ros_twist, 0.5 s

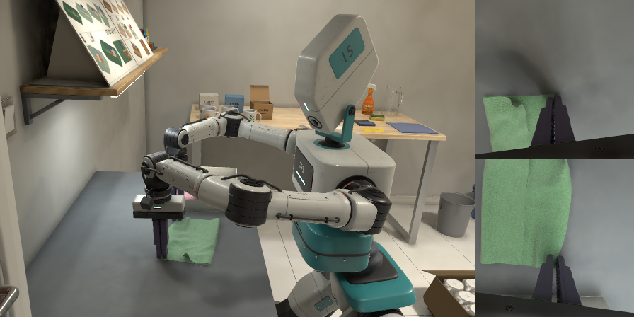R 507 -116 15, -2 8 -100, 98 -21 -4, 7. L 537 94 14, -4 -3 -100, 99 -10 -3, 3. Base. Camera 451 1064 632, -10 -94 -33, -99 9 5

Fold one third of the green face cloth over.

right_twist: {linear: {x: 0.001, y: 0.001, z: 0.002}, angular: {x: -0.01, y: 0.00, z: 0.00}}
right_gripper: {position: 0.005}
left_twist: {linear: {x: 0.000, y: 0.002, z: 0.001}, angular: {x: 0.00, y: 0.00, z: 0.00}}
left_gripper: {position: 0.003}
cmd_vel: {linear: {x: 0.000, y: 0.000}, angular: {z: 0.000}}
